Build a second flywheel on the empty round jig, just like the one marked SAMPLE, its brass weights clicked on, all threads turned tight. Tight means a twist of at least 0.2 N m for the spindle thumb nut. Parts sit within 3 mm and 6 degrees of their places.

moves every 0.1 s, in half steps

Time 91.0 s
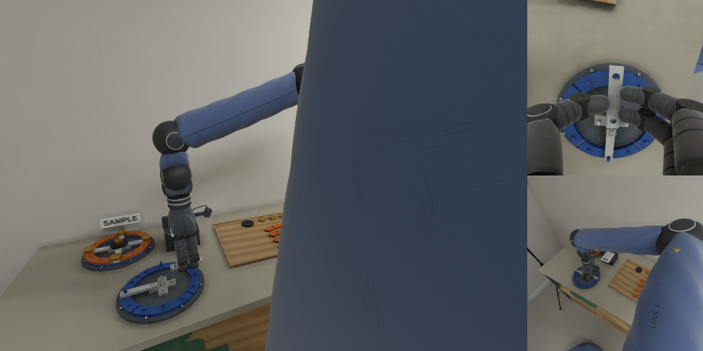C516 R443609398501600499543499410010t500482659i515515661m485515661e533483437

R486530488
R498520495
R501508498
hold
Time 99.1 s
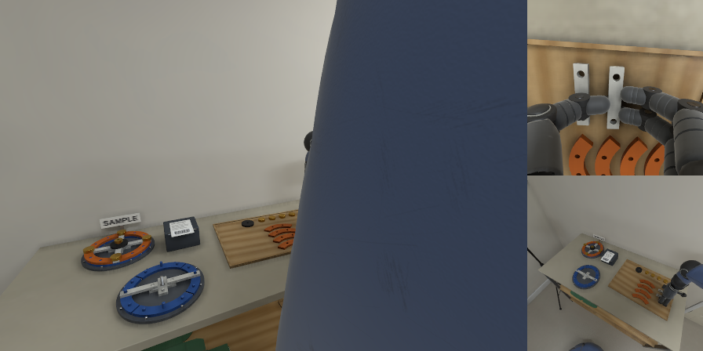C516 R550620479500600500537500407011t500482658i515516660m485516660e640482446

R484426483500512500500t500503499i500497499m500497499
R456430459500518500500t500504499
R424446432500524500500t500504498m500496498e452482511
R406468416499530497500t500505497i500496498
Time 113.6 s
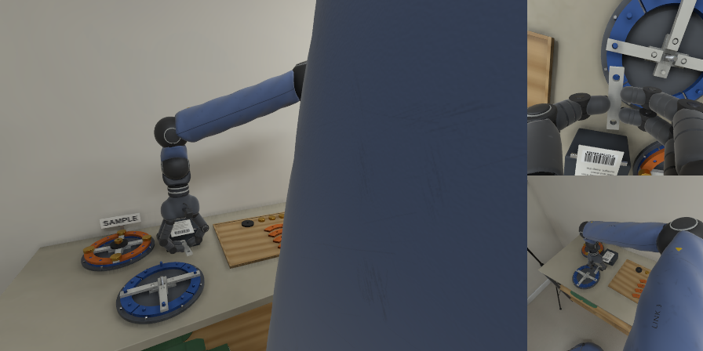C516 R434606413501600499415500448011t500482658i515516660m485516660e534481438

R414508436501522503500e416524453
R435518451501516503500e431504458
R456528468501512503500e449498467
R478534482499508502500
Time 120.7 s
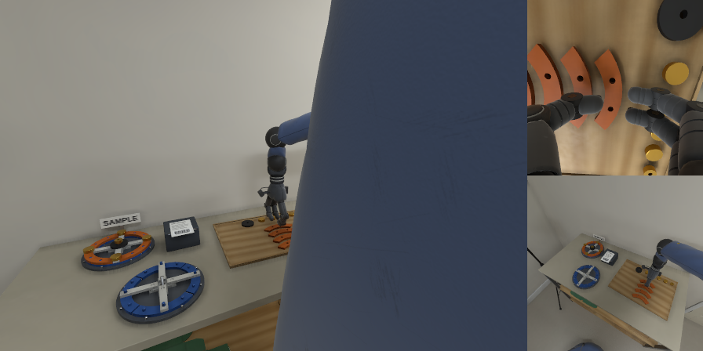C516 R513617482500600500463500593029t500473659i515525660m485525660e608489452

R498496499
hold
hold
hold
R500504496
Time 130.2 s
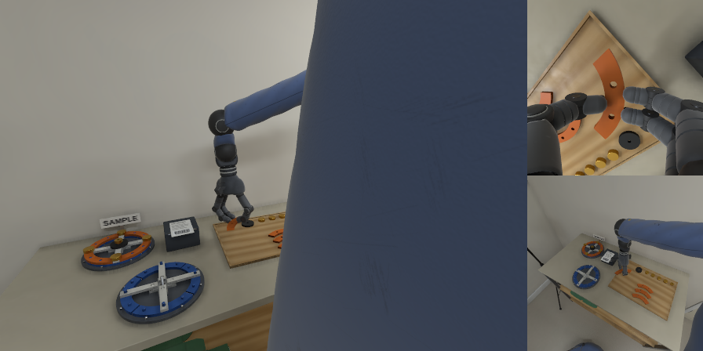C516 R470601447508600496411509545018t500478659i515519660m485519660e562471447

R400498418e403516471
R399496417500496500500e403514466
R399498417500496500500e401514461
R398498419499496502500e401518456
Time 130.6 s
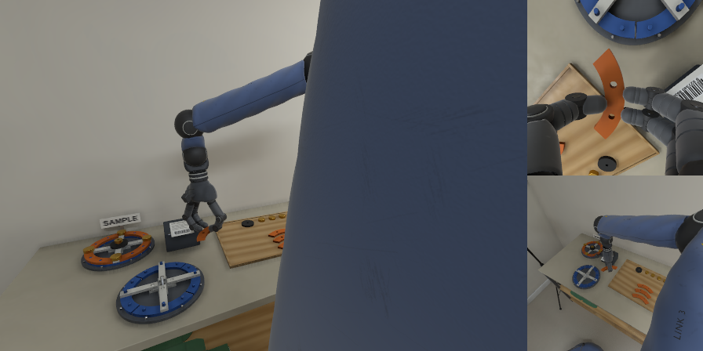C516 R448601431508600496410509542018t500478659i515519660m485519660e541473440

R398496419501496503500e403518453
R398496419501496503500e400516445
R400498420e397500434
R400504418500496500500e395492424
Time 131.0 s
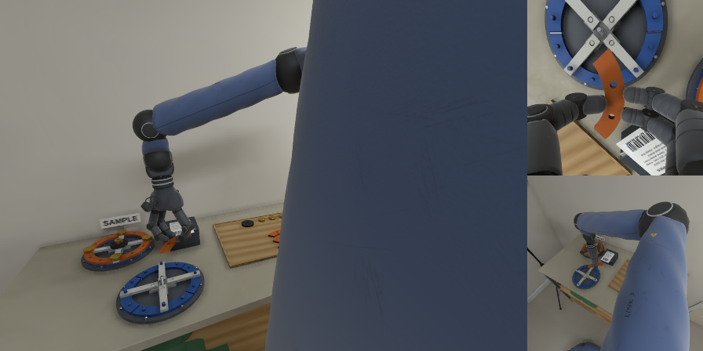C516 R426601414508600496409509540018t500478659i515519660m485519660e519474428

R403508421e399504421
R416526432501498503500e416532432
R436542449501498503500e437546448
R465550471e459544466
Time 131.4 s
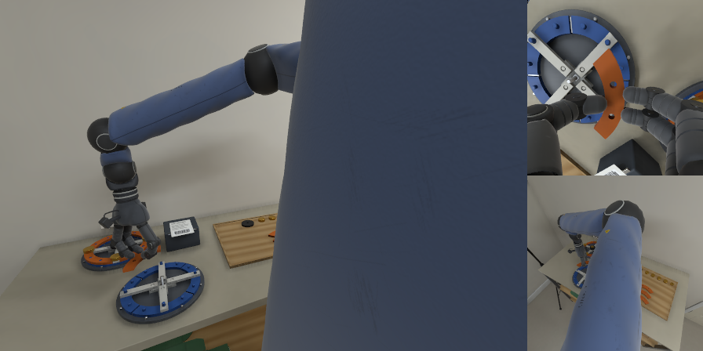C516 R408606400509600496408510538018t500478659i515519660m485519660e501478413

R488550487
R503538499
R504524497
R501508498
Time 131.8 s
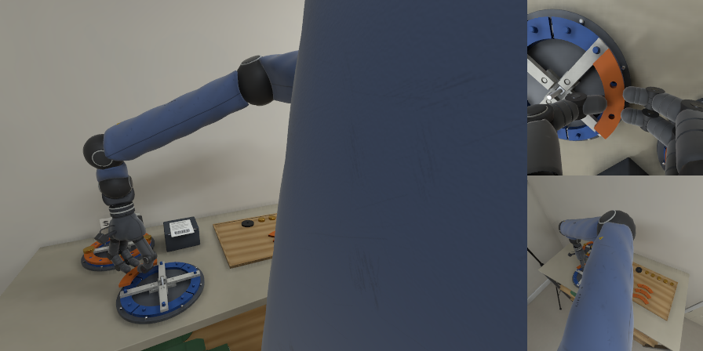C516 R406615399508600496408509537018t500478659i515519660m485519660e498484411

R502502496
hold
hold
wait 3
R503498499
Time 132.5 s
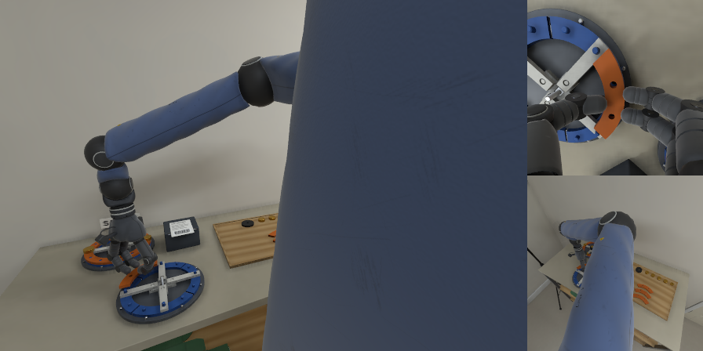C516 R406616399508600496408509537018t500478659i515519660m485519660e498484412

hold
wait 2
Rt500508496i500495498m500494497
hold
R501502498501500498500
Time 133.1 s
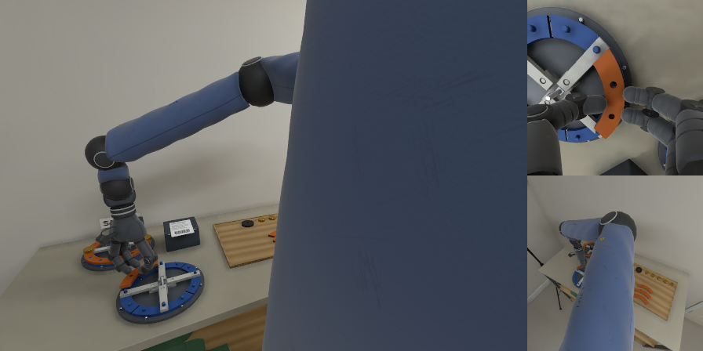C516 R406616399508600496408509537018t500478659i515519660m485519660e498484412

R501506498
R500508496
R499508497
R501508498
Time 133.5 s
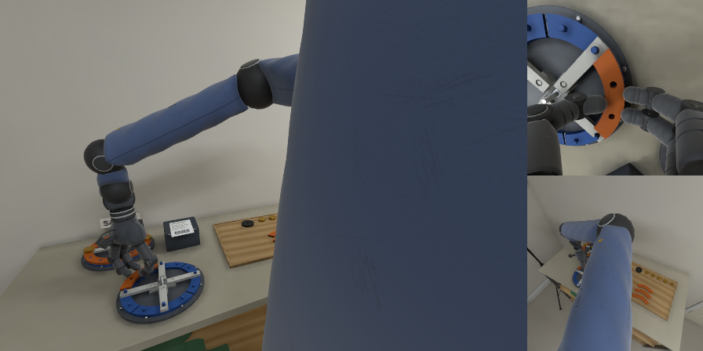C516 R406618399509600496408509537018t500478659i515519660m485519660e497486411

R501508498
R501506498
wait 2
R501500498t500506497i500496499m500495498
Rt500502499i500499500m500498499
Rt500499500i500501500m500501500
R501498498t500498500i500502500m500502500
R501496498t500496500i500504500m500504500
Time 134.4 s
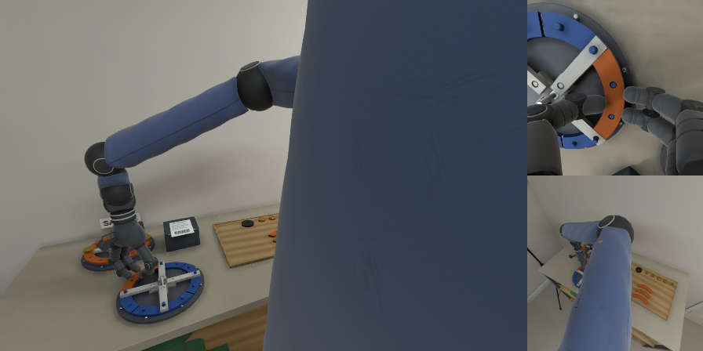C516 R406620399508600496408509537020t500477659i515520660m485520660e497487411

R501492498t500495500i500505500m500505500
R501480498t500497500
R503468499500498500500
R516450504500488500500
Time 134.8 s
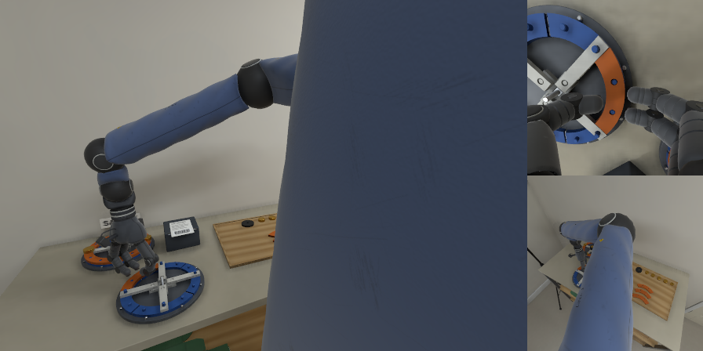C516 R406616399508600496408509537029t500473659i515524660m485524660e498485412

R535440511501478503500e528446523
R570448529501464503500e554434543
R604466542499452502500
R620482550497444501500
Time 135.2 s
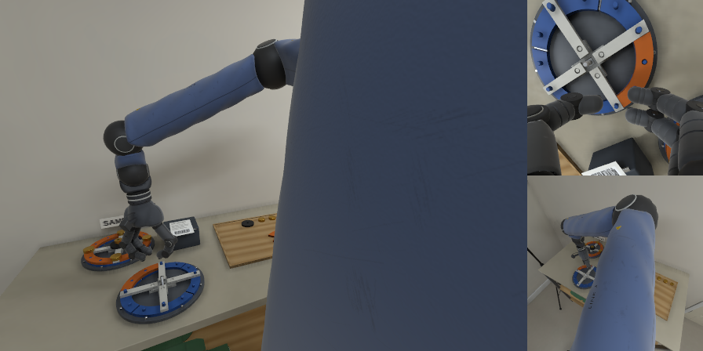C516 R420606404507600500401507513029t500473659i515525660m485525660e511471421

R626494553498438499500e590452557
R622498551500432500500e589452550
R623498549499428502500e595450546
R624498547497428501500e597456543
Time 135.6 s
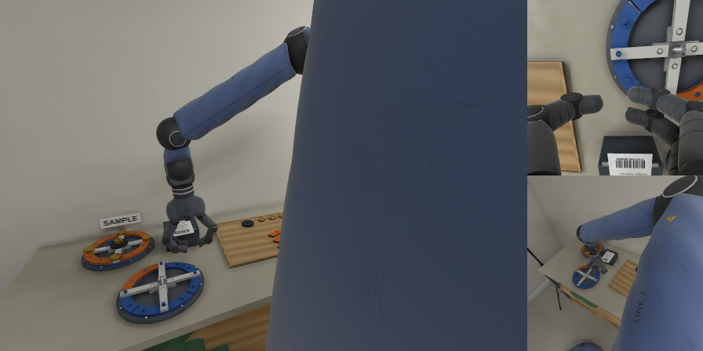C516 R447606416505600503407505464029t500473659i515525660m485525660e531460433

R623498549497426501500e597460538
R622498551497424501500e600458533
R620498550497424501500e600462528
R623496549498424499500e604466526
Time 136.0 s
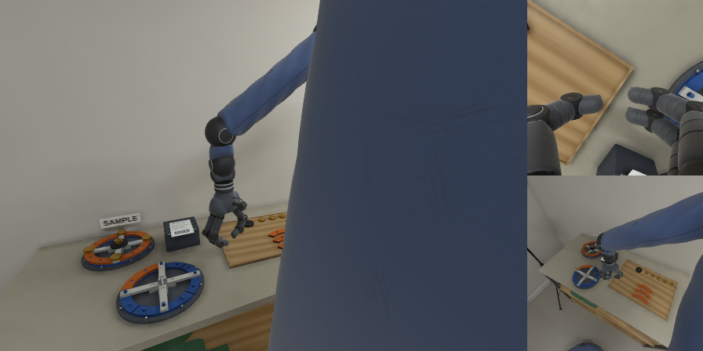C516 R473606427501600503441503420029t500473659i515525660m485525660e554450440

R623496549498426499500e604468521
R621498548496430498500e602472516
R619496549496432498500e604472512
R620498550496434498500e601476509
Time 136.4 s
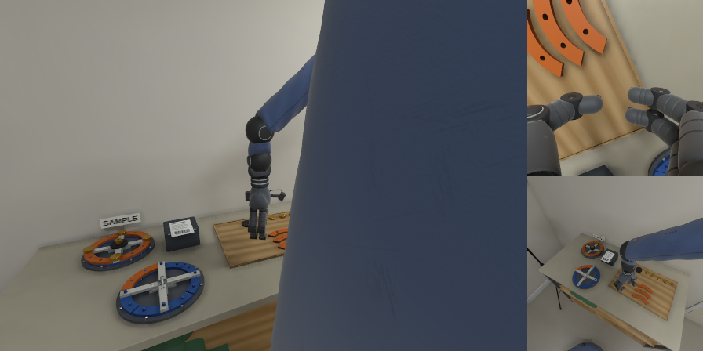C516 R500606437500600502490502400029t500473659i515525660m485525660e577443443

R617502548498440499500e605492511
R606510543498450499500e618534520
R590520535498460499500e622568524
R560536524498472499500e587580522
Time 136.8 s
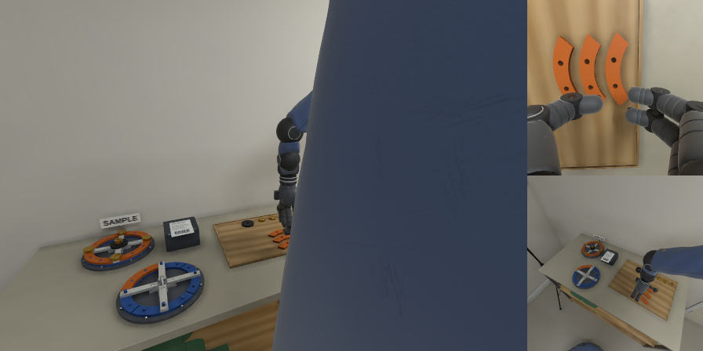C516 R523608447499600500529500404029t500473659i515525660m485525660e602447446

R530546511501480498500e546576519
R506536501501490498500e515562514
R499522497e511544510
R500508496e504524505
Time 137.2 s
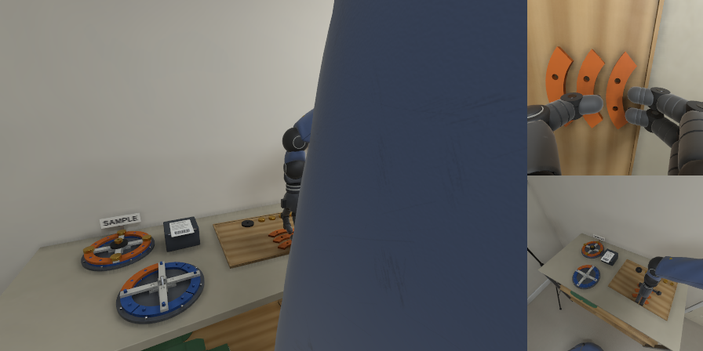C516 R527617449500600499537499407029t500473659i515525660m485525660e609459449

Re504512502
hold
R499498497
hold
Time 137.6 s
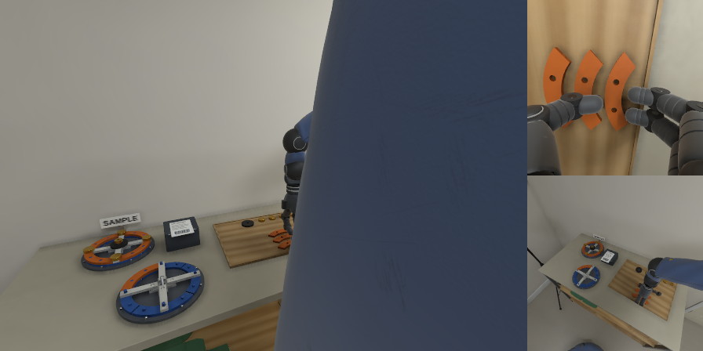C516 R527617449500600500537500407029t500473659i515525660m485525660e609460449

hold
R497496496
R497496496
hold
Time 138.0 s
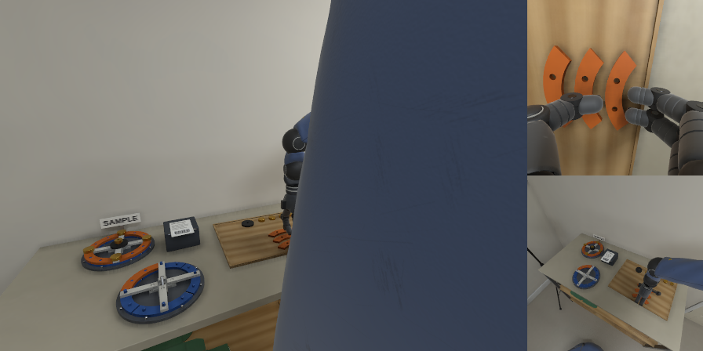C516 R527617449500600500537500407029t500473659i515525660m485525660e609460449

hold
R497506496e503520504
R497514496e506532505
R499518497e508538506
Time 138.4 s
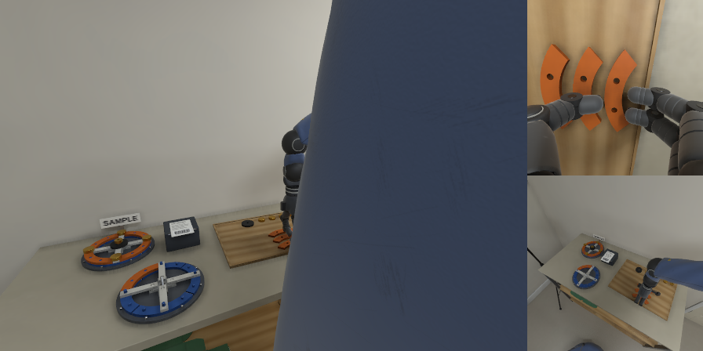C516 R526619448500600500537500407029t500473659i515525660m485525660e609463450

R499518497e506536505
R500514496e509534505
R497506496e512532504
R499502497e510524503
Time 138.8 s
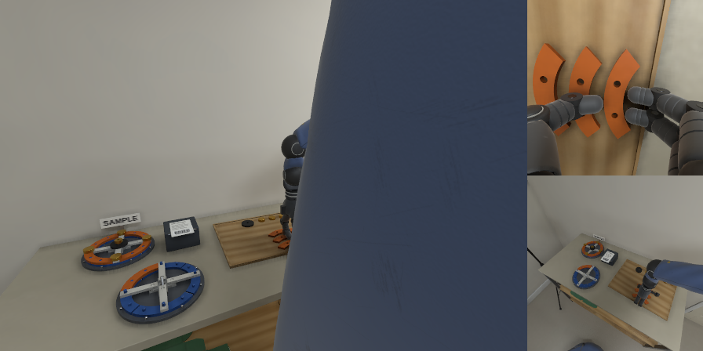C516 R526622448500600500537500407029t500473658i515525660m485525660e611469451

hold
hold
Rt500500501
Rt500506501i500496500m500496500
R501500494i500495500m500495500e506514501
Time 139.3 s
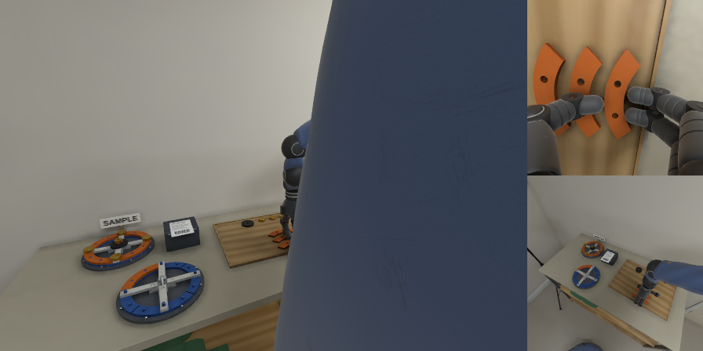C516 R526622449500600500537500407026t500475658i515524660m485524660e612470451

R502500492m500495500e511522501
R503500490t500498500i500500501m500499500e515526501
R503502490t500501498i500498499m500498499e511526501
Rt500504497i500497498m500497498e506518501
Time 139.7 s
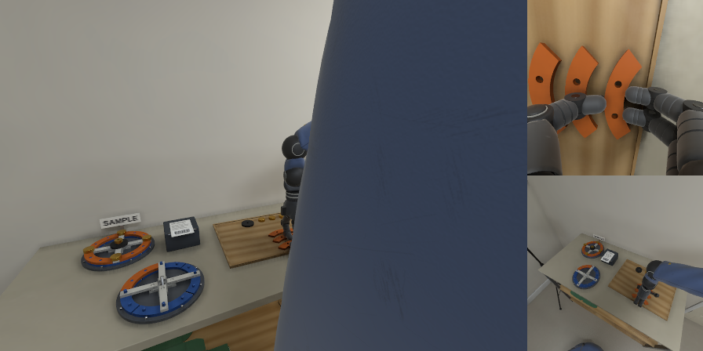C516 R527623447500600500537500407022t500477658i515522660m485521660e615474451

Rt500502499i500498499m500499499
Ri500498499
Rt500503499m500498499
Rt500504499i500496498m500497499
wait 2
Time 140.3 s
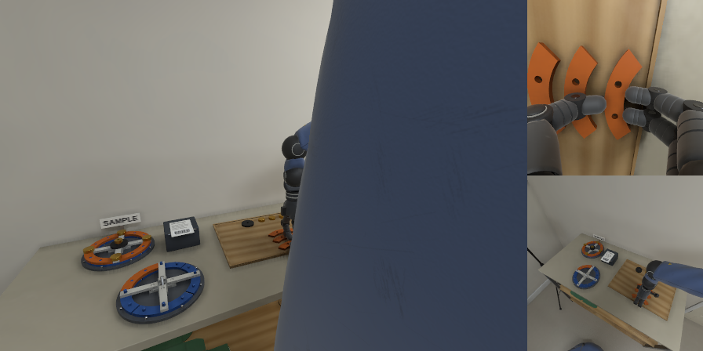C516 R527623447500600500537500407021t500477658i515522660m485521660e615475451

R500486496e507508499
R499470497t500505498i500495498m500496499e519510498
R491446495500504500500e521504497
R479428489500510500500t500507497i500494498m500495498
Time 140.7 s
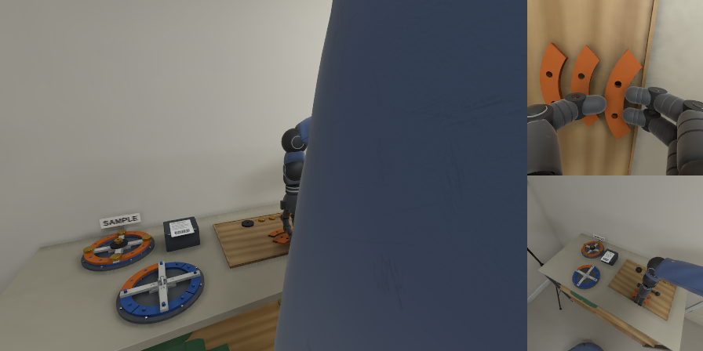C516 R526615447500600500535500406021t500477658i515521660m485521660e618475450

R443432475500516500500
R405448461501520498500
R381470452501524498500i500493497m500494498e382494507
R375488450498526499500e379504503
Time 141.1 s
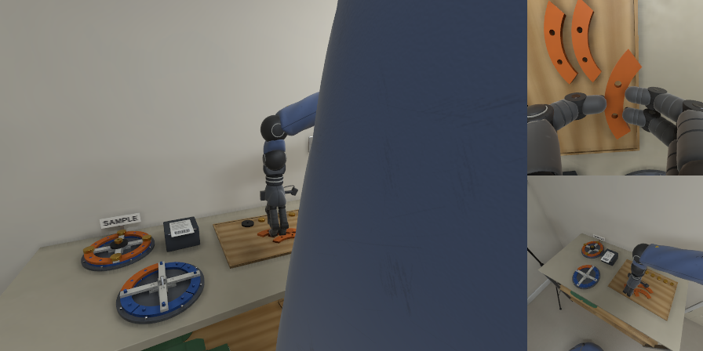C516 R505606439500600500520500402021t500477659i515521660m485521660e604471451

R376496448498526499500e381514500
R381498448500528500500e384520495
R379496447501530503500e386520489
R377496446501530503500e383522483
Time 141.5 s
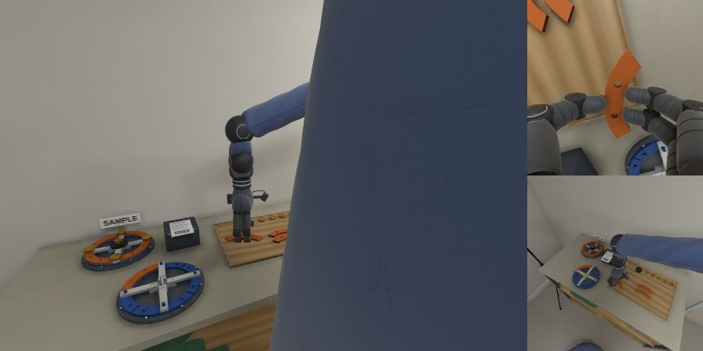C516 R479606429500600499498499400021t500477659i515521660m485521660e577474450

R379498447501528503500e382512476
R380498450502526501500e385502471
R383500452500526500500e391510467
R384500450499524502500e397524465
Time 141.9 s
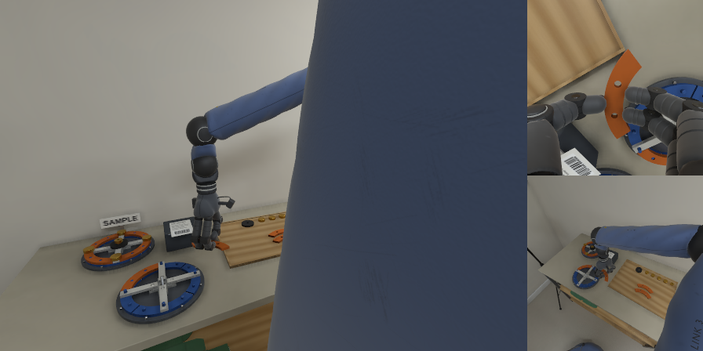C516 R453606419500600499478499402021t500477659i515521660m485521660e551475444

R391508454501520503500e405528463
R408518460502516501500
R438532473502512501500
R465538485501508503500
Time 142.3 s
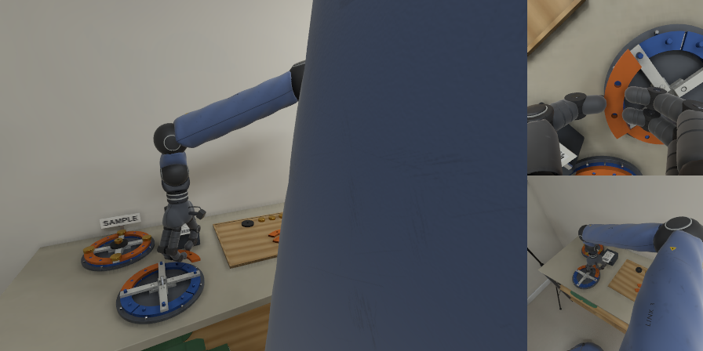C516 R436611412500600499467499406021t500477659i515521660m485521660e533481437

R488538492501504503500
R499524497
R502510496
hold
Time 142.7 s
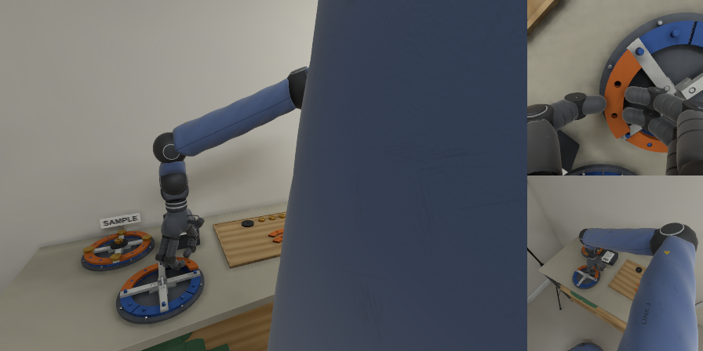C516 R435616412499600499466499406021t500477659i515521660m485521660e531486436

R499498497
hold
hold
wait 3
R502498496
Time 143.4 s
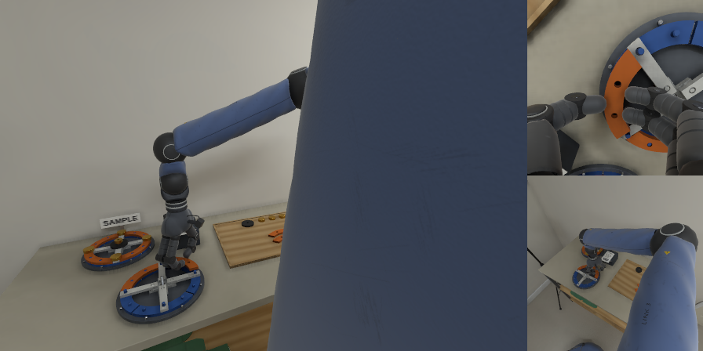C516 R435616412499600499466499406021t500477659i515521660m485521660e531486436

hold
R501498498
hold
hold
R499498497503502499500
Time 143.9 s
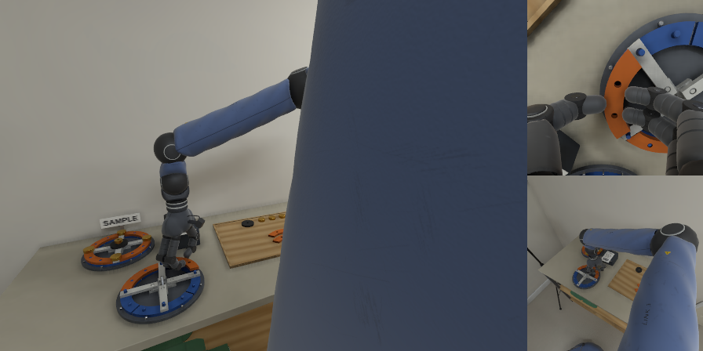C516 R435616412499600500466499406021t500477659i515521660m485521660e531486436

R498498495507502499500
R498500495507500499500
R500502496504500500500
R499506497
